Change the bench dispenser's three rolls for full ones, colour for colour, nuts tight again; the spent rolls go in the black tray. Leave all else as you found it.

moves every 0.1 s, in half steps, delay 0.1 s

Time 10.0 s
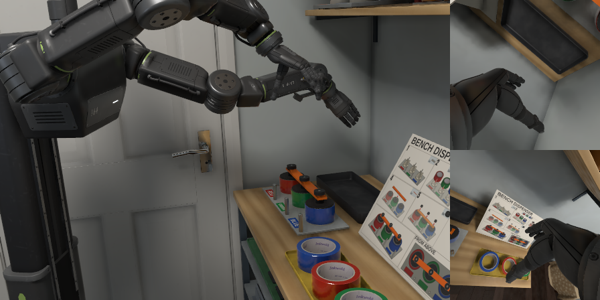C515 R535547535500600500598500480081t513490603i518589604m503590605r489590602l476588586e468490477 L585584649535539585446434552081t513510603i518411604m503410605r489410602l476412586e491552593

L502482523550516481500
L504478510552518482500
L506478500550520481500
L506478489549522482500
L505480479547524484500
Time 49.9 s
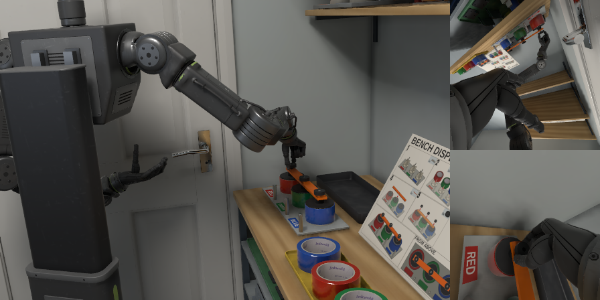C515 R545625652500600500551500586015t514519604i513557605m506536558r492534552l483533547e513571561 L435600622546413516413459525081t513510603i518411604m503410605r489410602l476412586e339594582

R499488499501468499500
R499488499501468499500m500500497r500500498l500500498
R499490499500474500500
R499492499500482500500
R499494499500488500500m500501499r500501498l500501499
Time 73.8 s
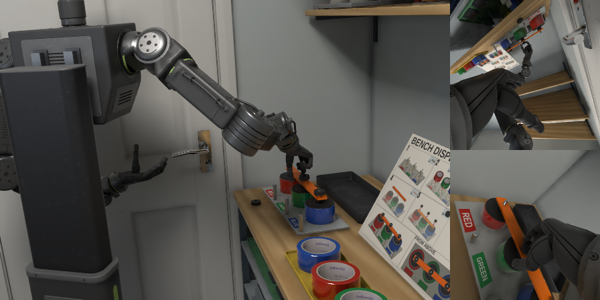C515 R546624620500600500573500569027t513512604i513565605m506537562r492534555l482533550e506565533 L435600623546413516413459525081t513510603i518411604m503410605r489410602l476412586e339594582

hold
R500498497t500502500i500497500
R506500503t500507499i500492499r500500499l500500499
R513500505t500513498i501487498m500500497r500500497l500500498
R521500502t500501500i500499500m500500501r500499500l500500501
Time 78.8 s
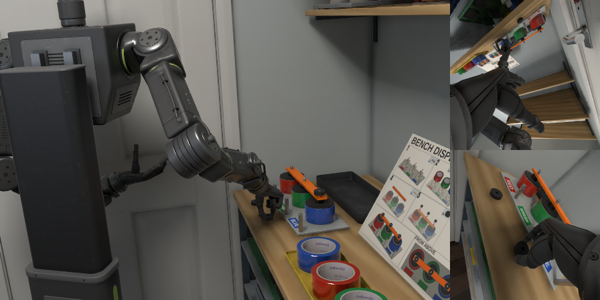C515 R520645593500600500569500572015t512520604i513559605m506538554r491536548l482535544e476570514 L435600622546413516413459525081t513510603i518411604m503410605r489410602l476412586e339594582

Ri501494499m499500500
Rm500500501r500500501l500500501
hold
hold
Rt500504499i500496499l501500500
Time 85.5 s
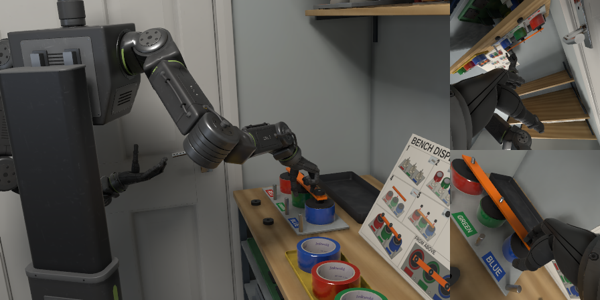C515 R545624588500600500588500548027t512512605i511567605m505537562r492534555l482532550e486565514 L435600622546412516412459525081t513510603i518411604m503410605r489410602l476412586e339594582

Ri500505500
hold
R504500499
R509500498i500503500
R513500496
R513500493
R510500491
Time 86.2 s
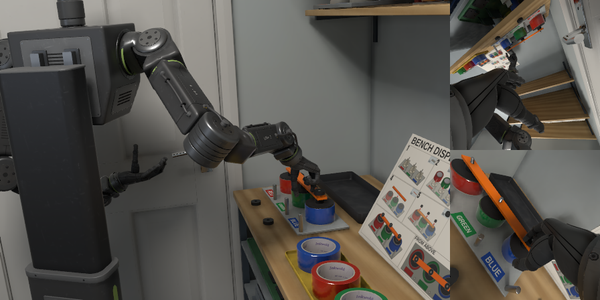C515 R546624588500600501588500548027t512512605i514566605m505537562r492534555l482532550e486565514 L434599622546412516412459525081t513510603i518411604m503410605r489410602l476412586e339594582

R508502485
R505502482i497507500
R504502478
R501500499500500500500i496507499
Ri495507499
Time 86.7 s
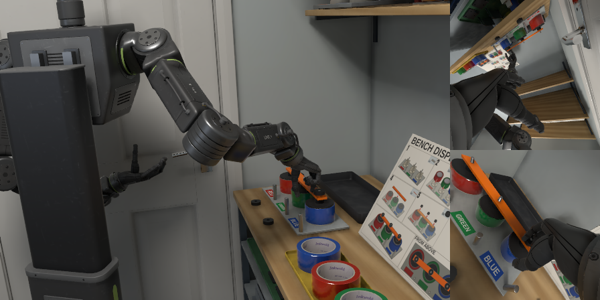C515 R546624587500600501587500549027t512512605i516566606m505537562r492534555l482532550e486563513 L434600623546412516412459525081t513510603i518411604m503410605r489410602l476412586e339594582

hold
R504500502i495508500
Ri494508500
Ri493509499
R504500499
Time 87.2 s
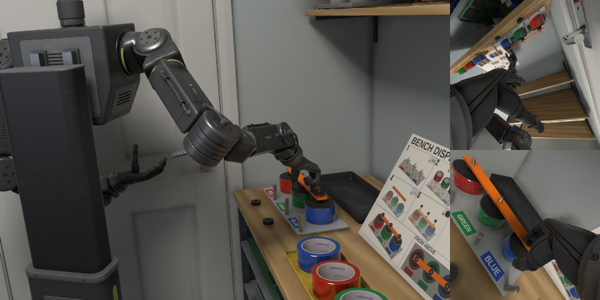C515 R546624587500600501587500550026t512512605i513564605m505537562r492534555l482532550e486564513 L434600622546412516412459525081t513510603i518411604m503410605r489410602l476412586e339594582

R504498502i494510499
R503496506
R504494507
Ri496511499
Ri496511499
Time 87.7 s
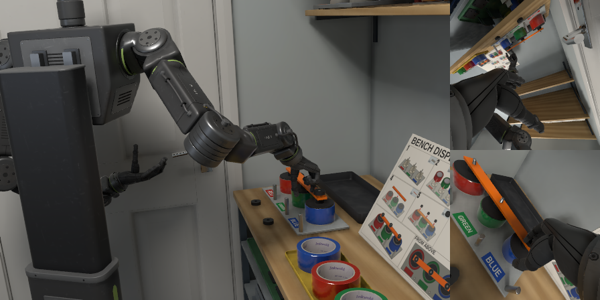C515 R546624588500600501587500549026t512512605i511565605m505537562r492534555l482532550e487564514 L434599622546412516412459525081t513510603i518411604m503410605r489410602l476412586e339594582

Ri497511499
Ri497511500
Ri498510500
Ri498508500
Ri498505499
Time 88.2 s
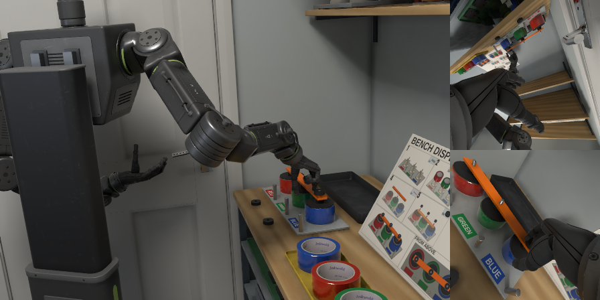C515 R546624589500600501587500549030t512512605i511571606m505537562r492534555l482532550e487564514 L435600622546412516412459525081t513510603i518411604m503410605r489410602l476412586e339594582

Ri498503499
Ri499502499
Ri499502499
R503498497i499501500
R507500496i499500500
R512502495
R513502493i499500500
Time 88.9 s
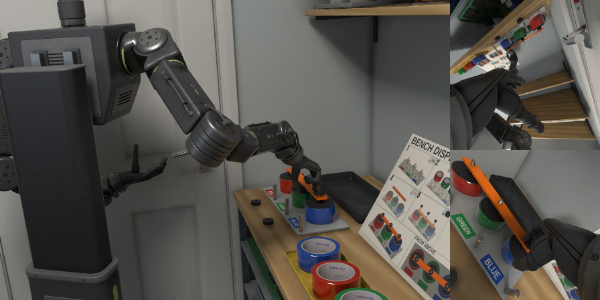C515 R547624589500600501587500549029t512512605i513569605m505537562r492534555l482532550e487564514 L435600622546412516412459525081t513510603i518411604m503410605r489410602l476412586e339594582

R510502488i498500500
R509502483
R505504479
R505504476
R500500497500500500500
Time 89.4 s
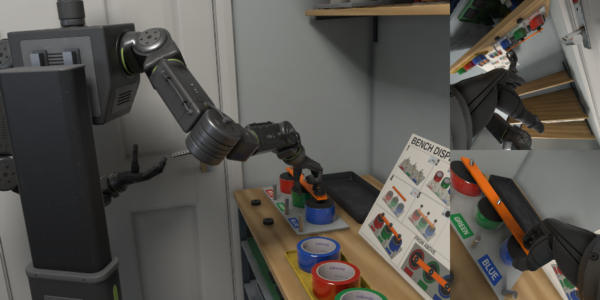C515 R548624588500600501586499550028t512512605i515567606m505537562r492534555l482532550e488563514 L434600623546412516412459525081t513510603i518411604m503410605r489410602l476412586e339594582

R504502499500502500500
Ri495500499
Ri495500499
hold
Ri494501499
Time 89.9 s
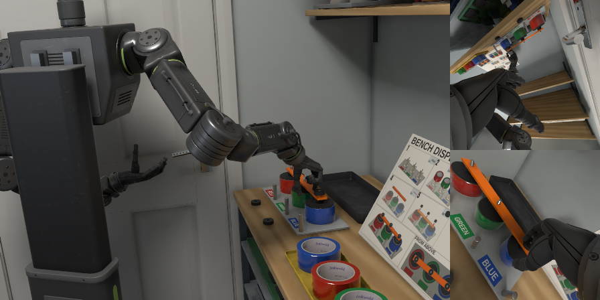C515 R548624589500600502586499551027t512512605i514566605m505537562r492534555l482532550e488564514 L434600622546412516412459525081t513510603i518411604m503410605r489410602l476412586e339594582

hold
R503500497499504501500i494502500
R503496503i494502500
R501494504
hold
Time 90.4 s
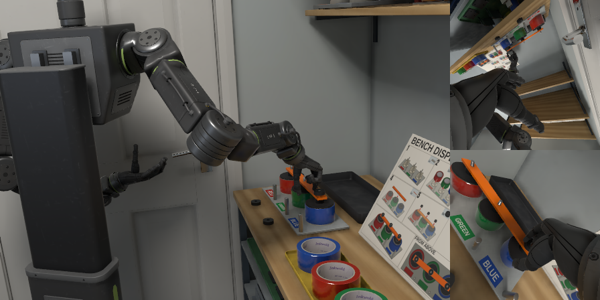C515 R548624589500600501587500550027t512512605i512565605m505537562r492534555l482532550e488564515 L434600623546412516412459525081t513510603i518411604m503410605r489410602l476412586e339594582

Ri496503499
R501496499i497504499
hold
Ri497505500
hold
R504498496i498505500
R507500493
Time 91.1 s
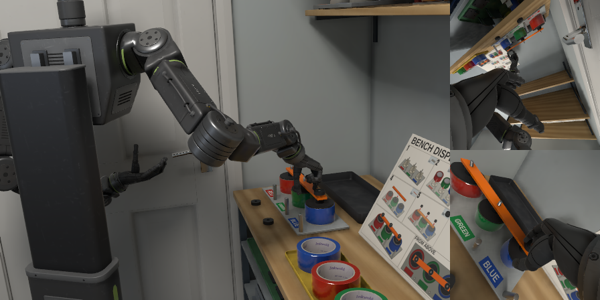C515 R548624590499600501587500550027t512512605i511565605m505537562r492534555l482532550e488564515 L435600622546412516412459525081t513510603i518411604m503410605r489410602l476412586e339594582

R510502491i498505500
R512504486i498506500
R509506483499502499500
R505506482
R501506477
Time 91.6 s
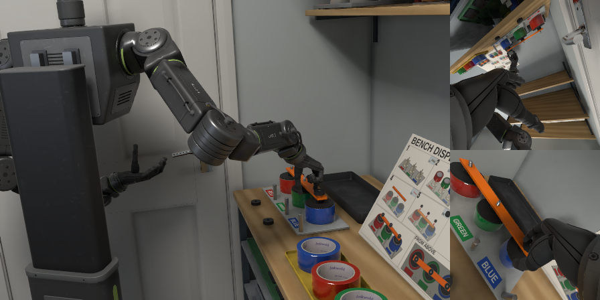C515 R549624589500600502587499550026t512512605i513565605m505537562r492534555l482532550e489564515 L434600623546412516412459525081t513510603i518411604m503410605r489410602l476412586e339594582

R500506476i496506499
R502502496500500500500i495505499
Ri495504499
Ri494502500
R506500497i494502500
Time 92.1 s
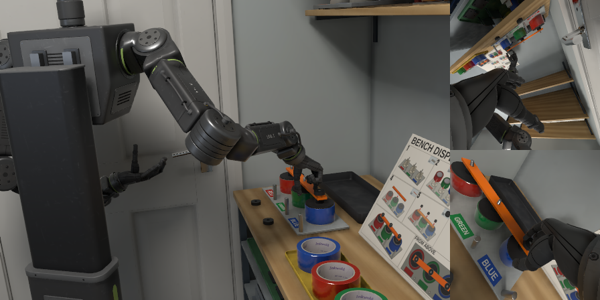C515 R548624589500600502586499551028t512512605i514569605m505537562r492534555l482532550e488564514 L434600623546412516412459525081t513510603i518411604m503410605r489410602l476412586e339594582

hold
Ri494503499
hold
R502498496i495503499
R497492503
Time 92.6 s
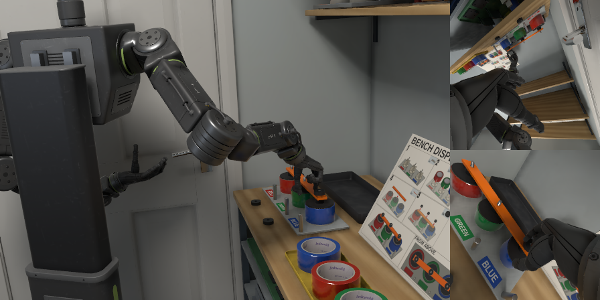C515 R548624589500600502586499551027t512512605i512567605m505537562r492534555l482532550e488564514 L434600623546412516412459525081t513510603i518411604m503410605r489410602l476412586e339594582

R494490505
hold
hold
hold
Ri498500500
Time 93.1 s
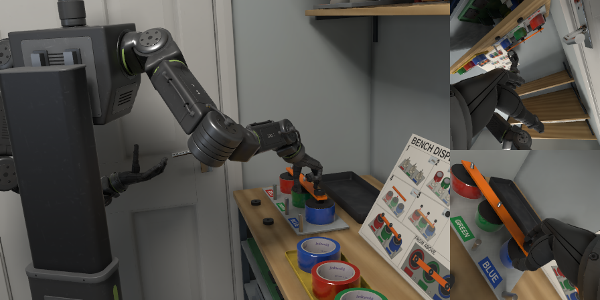C515 R548623590500600501586499550028t512512605i511569605m505537562r492534555l482532550e488564515 L435600622546413516413459525081t513510603i518411604m503410605r489410602l476412586e339594582

Ri499499500
Ri501497500
Ri502497500
hold
R497498503
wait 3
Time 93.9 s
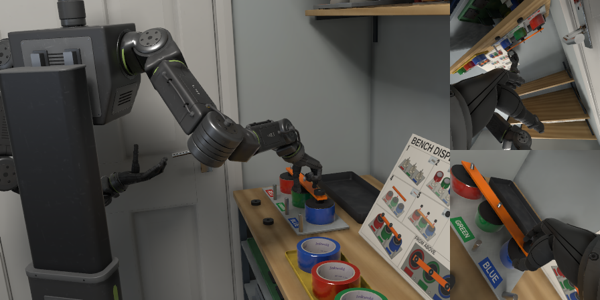C515 R548622590500600502587499550027t512512605i513567605m505537562r492534555l482532550e488564515 L435600622546413516413459525081t513510603i518411604m503410605r489410602l476412586e339594582

hold
R500500500
R502504496
R505506493
R505506490
R503504489
R499504487
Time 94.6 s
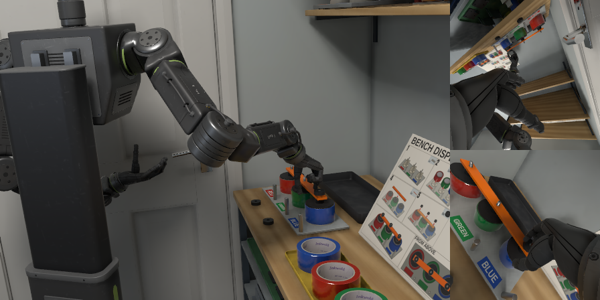C515 R548623589500600502586499550027t512512605i513566605m505537562r492534555l482532550e488564515 L435600622546413516413459525081t513510603i518411604m503410605r489410602l476412586e339594582

R495504486
R492504483
R491502481i498499500
R492502480
R494502479i497495500
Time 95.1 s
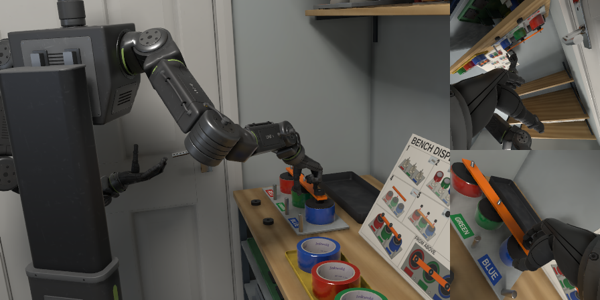C515 R547623588501600502586498551030t512512605i515571606m505537562r492534555l482532550e487564514 L434600623546412516412459525081t513510603i518411604m503410605r489410602l476412586e339594582

R497502476i496493500
R500502473i495491500
R500500497500500500500i494490499
R501502501500502500500i494490499
Ri496497499
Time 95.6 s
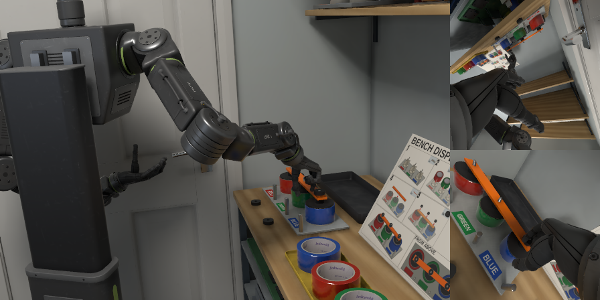C515 R546623586500600502586498551025t512512605i513562605m505537562r492534555l482532550e485562512 L434600623546412516412459525081t513510603i518411604m503410605r489410602l476412586e339594582

Ri498500500
Ri498503500
Ri498505500
Ri498507500
Ri498508500
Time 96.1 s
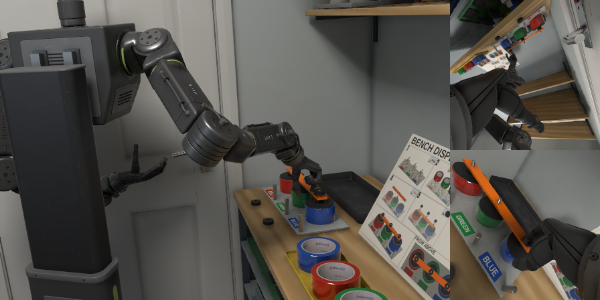C515 R547623587500600503586498551024t512512605i512560605m505537562r492534555l482532550e486563513 L435600622546412516412459525081t513510603i518411604m503410605r489410602l476412586e339594582

R499500501499502501500i498508500
R493496504i498509500
R487490507i499510501
R487490507i499510501
hold
Ri500504500
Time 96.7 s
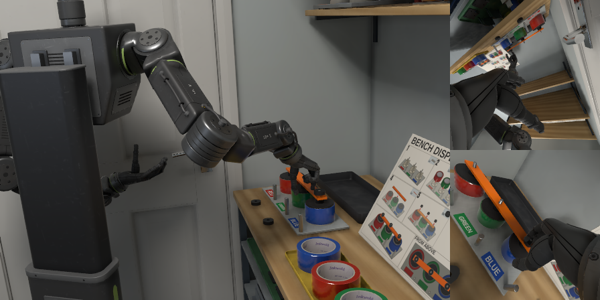C515 R545623587500600502587499550029t512512605i511570606m505537562r492534555l482532550e485564513 L435600622546413516413459525081t513510603i518411604m503410605r489410602l476412586e339594582

Ri501498500
Ri502496500
Ri501495500
R499500501i501497500
R497506506497504500500
R495510513496506498500
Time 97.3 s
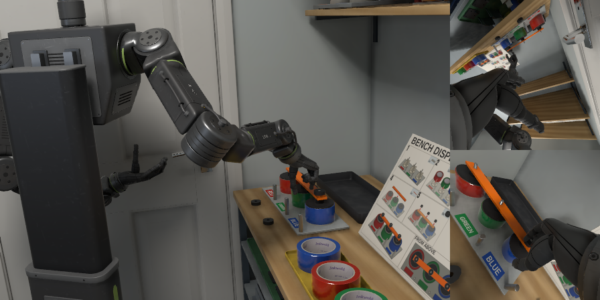C515 R545622587500600502587499550028t512512605i512567605m505537562r492534555l482532550e485564513 L435600622546412516413459525081t513510603i518411604m503410605r489410602l476412586e339594582

R498514515496506498500
R499514514
R501510510
hold
hold
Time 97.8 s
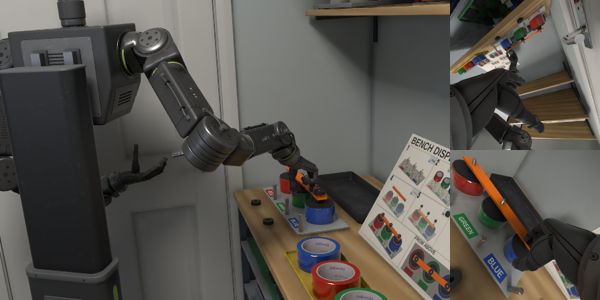C515 R545625589500600500588500547027t512512605i513567605m505537562r492534555l482532550e485567515 L435600622546413516413459525081t513510603i518411604m503410605r489410602l476412586e339594582

R499498501
hold
R499498501
hold
hold
hold
R500500500
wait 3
R499498499
R502498496
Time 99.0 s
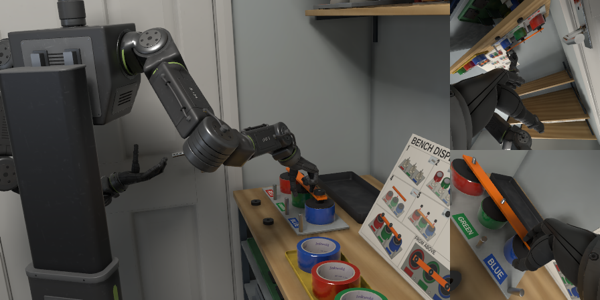C515 R545625590500600500588500548027t512512605i513567605m505537562r492534555l482532550e485567516 L435600622546413516413459525081t513510603i518411604m503410605r489410602l476412586e339594582

R506498495
R509498492
R512498492
R507496490
R502496487
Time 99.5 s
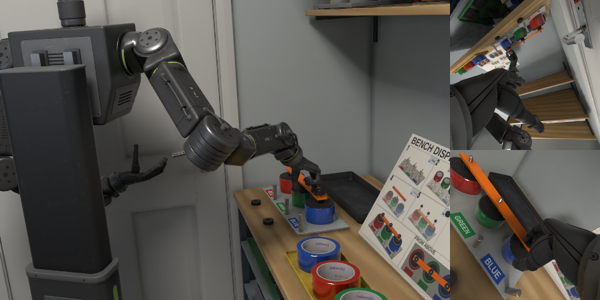C515 R547625589500600500588500548027t512512605i513566606m505537562r492534555l482532550e486567515 L435600622546413516413459525081t513510603i518411604m503410605r489410602l476412586e339594582

R498498483
R497498481i498501500
R495498480
R499498479i496501499
R502498479i496502499
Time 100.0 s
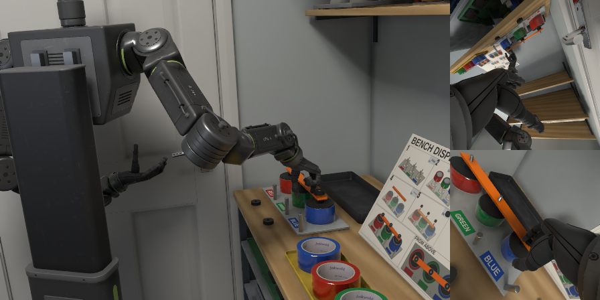C515 R546625587500600500588500548026t512512605i515565606m505537562r492534555l482532550e485565514 L434600623546412516412459525081t513510603i518411604m503410605r489410602l476412586e339594582

R505498479i496504499
R506500480i496507500
R508500482
R511500485i497509500
R513500491i498509500
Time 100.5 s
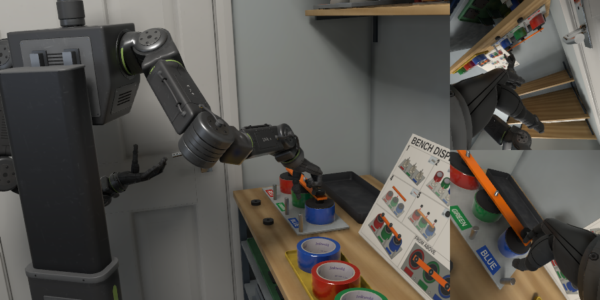C515 R547625583500600500588500548025t512512605i512563605m505537562r492534555l482532550e484564512 L434599622546412516412459525081t513510603i518411604m503410605r489410602l476412586e339594582

R516500494i498509500
R516500496i499509500
R517500498i499510501
R517500501
R517500504i500510500
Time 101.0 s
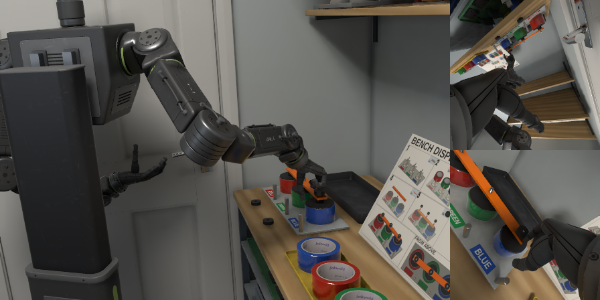C515 R549624581500600500588500547027t512512605i511566605m505537562r492534555l482532550e485563512 L434599622546412516412459525081t513510603i518411604m503410605r489410602l476412586e339594582

R515500511
R515500513
R514498515i501504500
R511498515i502502500
R508498514i502500500
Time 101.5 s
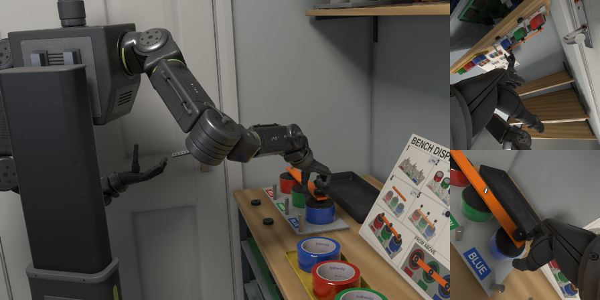C515 R553625582500600500588500547030t512512605i511572605m505537562r492534555l482532550e487563513 L435599622546413516413459525081t513510603i518411604m503410605r489410602l476412586e339594582

R505498517i502498500
R503498519i502496501
R502498517i502495501
R499498517i501495500
R496498517i501495500
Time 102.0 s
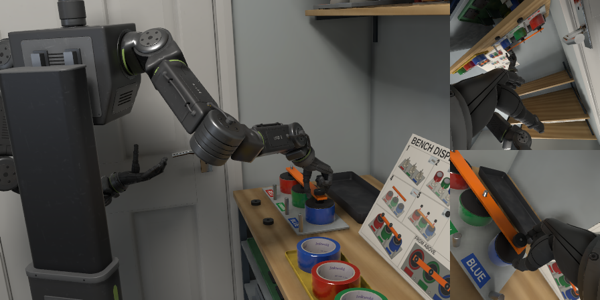C515 R554625585500600500588500547030t512512605i513571606m505537562r492534555l482532550e489564515 L435600622546413516413459525081t513510603i518411604m503410605r489410602l476412586e339594582

R494498520i501494500
R492498521
R489498518i502494500
R485498514i502493500e503500503
R483498511
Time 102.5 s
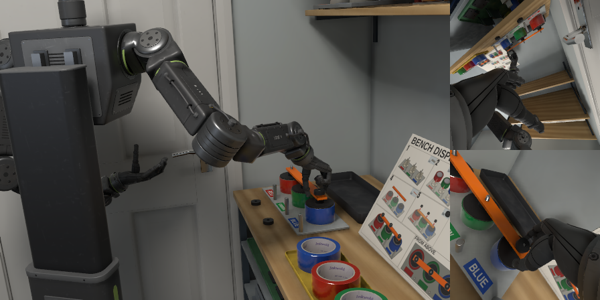C515 R554625588500600500588500547029t512512605i513570606m505537562r492534555l482532550e490565517 L435600622546413516413459525081t513510603i518411604m503410605r489410602l476412586e339594582

R481498509i501492499
R481498506
R481498503i500491499
R480498499
R479498495i499491499
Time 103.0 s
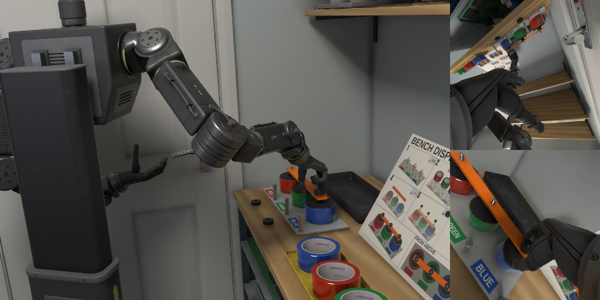C515 R551625590500600500588500548028t512512605i514568605m505537562r492534555l482532550e489565517 L435600622546413516413459525081t513510603i518411604m503410605r489410602l476412586e339594582

R479498492
R482498489
R484498485
R487498482i499493499
R488500481
